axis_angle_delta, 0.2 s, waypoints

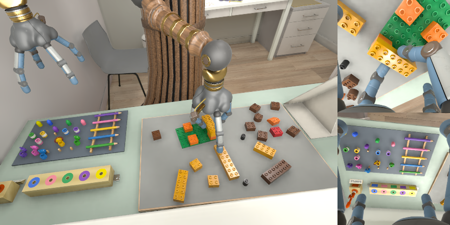R 586 -40 269, 0 0 -100, 0 100 0, 195, tips 0 -110 179, 109 0 179, 0 109 179, -109 0 179. L 366 477 61, -1 1 -100, 66 -75 -1, 29, tips 0 23 178, 116 0 177, 0 -25 178, -116 0 177. Base. Camera 807 642 595, -55 -45 -71, -56 82 -9

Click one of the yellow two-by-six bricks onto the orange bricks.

right position: -0.1 -0.1 0.0; rotation: 0.21 -0.98 -0.04 0.1
left position: -0.1 0.0 1.4; rotation: -0.25 0.57 -0.78 0.1; gripper: 4.8; thumb: 0.0 1.3 0.0; index: 1.4 0.0 -0.7; middle: 0.0 -1.1 0.0; ring: -1.6 0.0 -1.0
base: 0.0 0.0 0.0
